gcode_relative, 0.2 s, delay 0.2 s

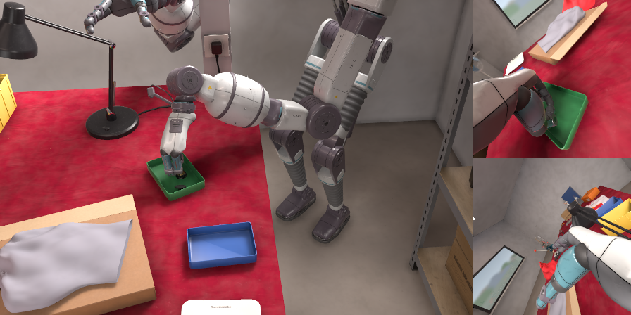R 759 -148 417, 74 66 -10, 66 -75 -1, 119, tips 21 -14 152, 30 130 154, 6 130 154. L 764 14 20, 1 1 -100, -81 -58 -2, 0, tips 24 -48 133, 28 -65 135, 9 -55 85. Camera 1470 921 984, -56 -53 -63, -67 74 -3

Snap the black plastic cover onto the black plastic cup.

T2 G91 G1 X-1.9 Y2.5 Z10.2 A0.0 B0.0 C0.0 S8.1
T2 M100 (thumb) -0.9 14.1 0.0
T2 M100 (index) -2.0 -16.1 0.9
T2 M100 (middle) 0.0 -1.0 3.1
